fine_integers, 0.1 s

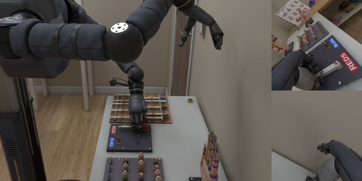R 608 -50 425, 0 0 -100, 100 0 0, 96, tips 15 -12 123, 21 106 124, 4 106 125, -13 107 122, -28 104 102. L 384 36 30, 3 -8 -100, -9 99 -9, 9, tips 15 -29 124, 16 -62 125, 7 -44 72, -10 -41 64, -22 -40 58. Camera 449 -951 699, -5 89 -45, 100 6 0
60793,-5025,42505,-22212,-22208,8,9600,1495,-1202,12307,2111,10563,12425,395,10632,12533,-1254,10667,12163,-2815,10435,10223,38394,3636,3032,-1448,31118,-1322,924,1472,-2897,12441,1557,-6234,12529,660,-4406,7229,-962,-4092,6424,-2190,-3955,5843

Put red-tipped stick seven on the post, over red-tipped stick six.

60788,-5010,42510,-22227,-22196,9,9600,1492,-1201,12307,2112,10562,12425,393,10631,12533,-1256,10666,12164,-2816,10434,10224,38350,3641,3327,-1448,31118,-1321,988,1480,-2968,12438,1527,-6403,12523,658,-4403,7326,-962,-4043,6571,-2173,-3958,5870
